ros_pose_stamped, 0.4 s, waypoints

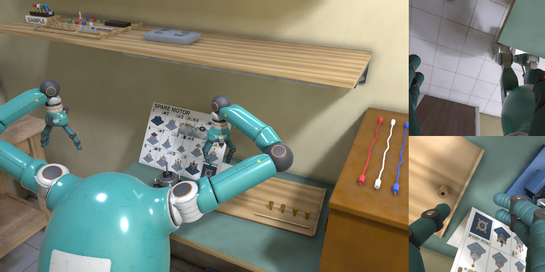R 415 -267 1048, -1 4 -100, -34 94 4, 53, tips 0 -41 146, 12 27 147, -12 31 147. L 320 341 1095, 0 0 -100, 0 -100 0, 126, tips 0 75 145, 12 -74 147, -12 -74 147. Camera -834 -500 1815, 86 20 -46, 22 -98 0
right_pose: {position: {x: 0.4152, y: -0.2671, z: 1.0475}, orientation: {x: 0.175, y: -0.984, z: -0.020, w: 0.001}}
right_gripper: {position: 0.0535}
right_thumb: {thumb_x: 0.0000, thumb_y: -0.0415, thumb_z: 0.1460}
right_index: {index_x: 0.0115, index_y: 0.0275, index_z: 0.1468}
right_middle: {middle_x: -0.0115, middle_y: 0.0307, middle_z: 0.1472}
left_pose: {position: {x: 0.3197, y: 0.3414, z: 1.0946}, orientation: {x: 1.000, y: 0.000, z: 0.000, w: 0.001}}
left_gripper: {position: 0.1261}
left_thumb: {thumb_x: 0.0000, thumb_y: 0.0751, thumb_z: 0.1454}
left_index: {index_x: 0.0115, index_y: -0.0740, index_z: 0.1466}
left_middle: {middle_x: -0.0115, middle_y: -0.0740, middle_z: 0.1466}

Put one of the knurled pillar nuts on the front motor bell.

right_pose: {position: {x: 0.4057, y: -0.3746, z: 1.0123}, orientation: {x: 0.211, y: -0.977, z: -0.023, w: 0.007}}
right_gripper: {position: 0.0272}
right_thumb: {thumb_x: 0.0000, thumb_y: -0.0218, thumb_z: 0.1460}
right_index: {index_x: 0.0115, index_y: 0.0209, index_z: 0.1468}
right_middle: {middle_x: -0.0115, middle_y: 0.0209, middle_z: 0.1472}
left_pose: {position: {x: 0.3197, y: 0.3415, z: 1.0947}, orientation: {x: 1.000, y: 0.000, z: 0.000, w: 0.000}}
